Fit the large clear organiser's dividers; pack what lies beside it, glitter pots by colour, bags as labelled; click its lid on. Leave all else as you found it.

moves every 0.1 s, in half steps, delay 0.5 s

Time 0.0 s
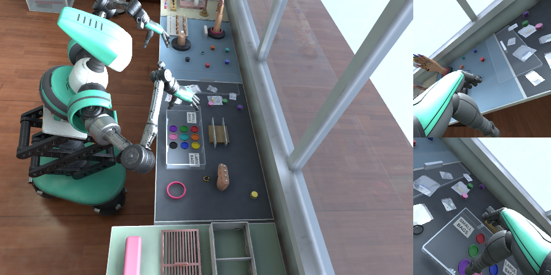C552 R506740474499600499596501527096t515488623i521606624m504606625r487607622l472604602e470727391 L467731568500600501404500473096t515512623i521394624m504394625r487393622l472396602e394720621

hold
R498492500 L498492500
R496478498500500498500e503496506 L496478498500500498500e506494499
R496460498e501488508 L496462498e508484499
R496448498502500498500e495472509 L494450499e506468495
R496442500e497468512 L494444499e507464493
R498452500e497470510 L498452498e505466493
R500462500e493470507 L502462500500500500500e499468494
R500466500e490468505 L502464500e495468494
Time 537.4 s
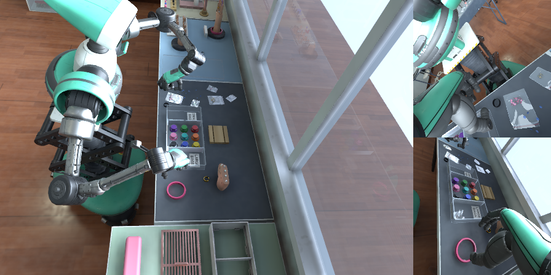C552 R500733389500600500553500585057t515511624i524583626m506583625r490540566l479539560e420729357 L491747506501599489599500511021t516479607i516427608m506457574r490459566l479461559e477702581

R496512603502490500500e547452488 L525490526500464502500
R495512597502492500500e559498508 L522492524500464502500
R497510599504490498500e573546531 L524490524500464502500
R496510605504488498500 L525492526500462502500
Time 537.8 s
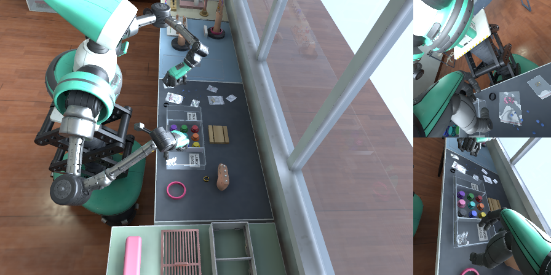C552 R499736412500600500546500589057t515511624i524583626m506583625r490540566l479539560e423725355 L497745512502599489592502539021t516479607i516427608m506457574r490459566l479461559e471701587

R496510607502490498500 L527490528500462502500
R496510607500490500500 L525490530500462502500
R496512605502490500500 L525490528500462502500
R496512603502490498500 L525492528500462502500
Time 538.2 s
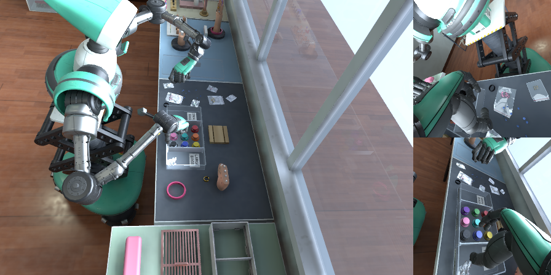C552 R498739433499600499540501592057t515511624i524583626m506583625r490540566l479539560e433717354 L502743517504599490578503562021t516479607i516427608m506457574r490459566l479461559e465699592

R496512603502490498500 L525490528500464502500
R496512605502488500500 L525490528502462502500
R494514603500488500500 L527490526502462502500
R494514603500490500500 L527492526500462502500
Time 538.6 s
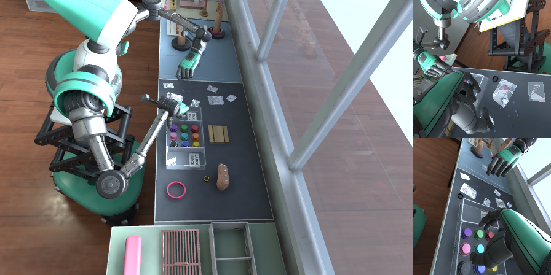C552 R497741456499600500532501595057t515511624i524583626m506583625r490540566l479539560e452730366 L507741523505600491557505582021t517479607i516427608m506457574r490459566l479461559e459699596

R496514603502490500500 L525492528500462500500
R498516603502490500500 L525492528500462500500
R497518601502490498500 L525490526500462502500
R497520597502490498500 L527490526500462502500
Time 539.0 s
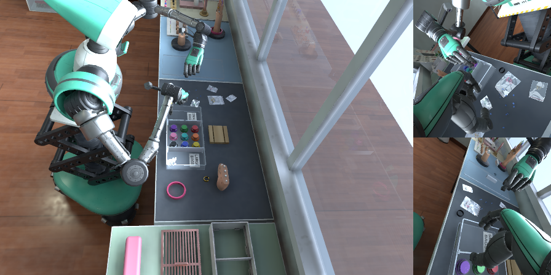C552 R497745478499600500524500597057t515511624i524583626m506583625r490540566l479539560e467737383 L513739529505600494532504595021t517479607i516427608m506457574r490459566l479461559e454698599

R497524575502492500500 L527490528500462502500
R498524546504496500500 L525490528500462502500
R502518518504498500500 L525490526500462502500
R500508504 L525490526502462500500
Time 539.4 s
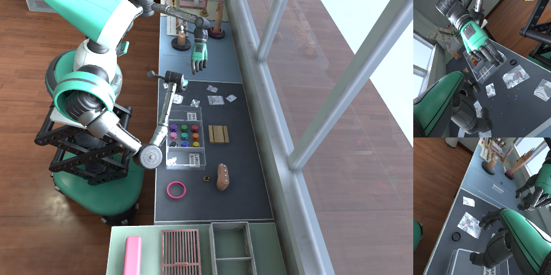C552 R496748500499600499516501599057t515511624i524583626m506583625r490540566l479539560e476739402 L519737535506600495504505600021t517479607i516427608m506457574r490459566l479461559e449697601

L527490526502462500500
L527492526500464502500
L527492528500462502500e492490503
L525490528500462502500
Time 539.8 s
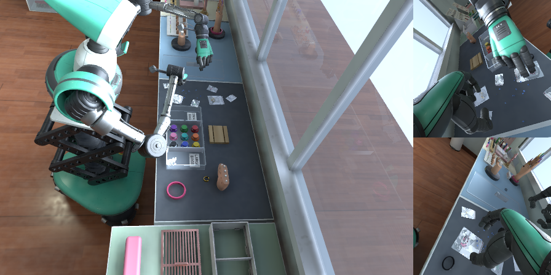C552 R495753514499600500511500599057t515511624i524583626m506583625r490540566l479539560e479739415 L524735541505600496476505597021t517479607i516427608m506457574r490459566l479461559e445697602

L525488526500462502500
L525492526500462502500
L527492526502462500500
L527492528502462502500
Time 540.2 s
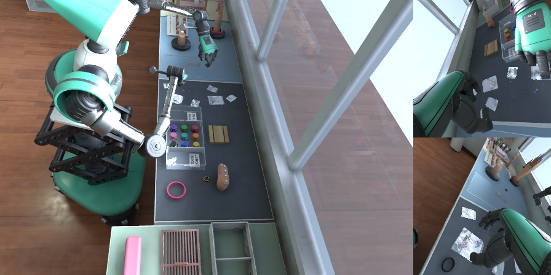C552 R495754514499600501511499599057t515511624i524583626m506583625r490540566l479539560e479740415 L530733547504600498450504586021t517479607i516427608m506457574r490459566l479461559e443696603

L527490526500462502500
L527490526500462502500
L527490526502464502500
L525490526502464502500
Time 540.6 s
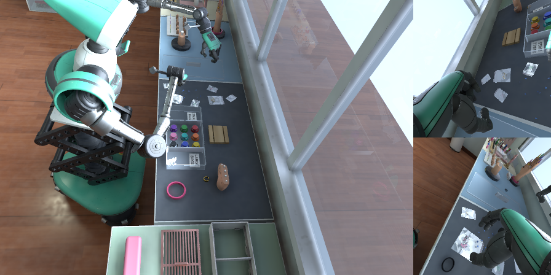C552 R496754514499600501511499599057t515511624i524583626m506583625r490540566l479539560e478740415 L536732553503600499427503569021t517479607i516427608m506457574r490459566l479461559e442695603

L520490520500470500500
L515494515500478500500
L509496509500488500500
hold
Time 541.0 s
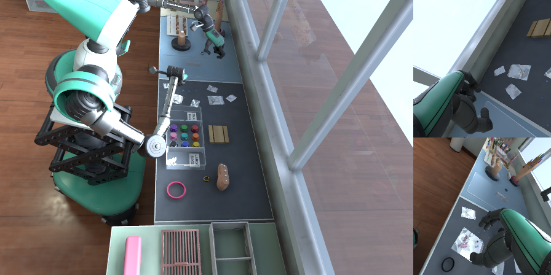C552 R496754514499600501511499599057t515511624i524583626m506583625r490540566l479539560e478740415 L541730558501600500411501546021t517479607i516427608m506457574r490459566l479461559e443694603

hold
hold
hold
R500498500
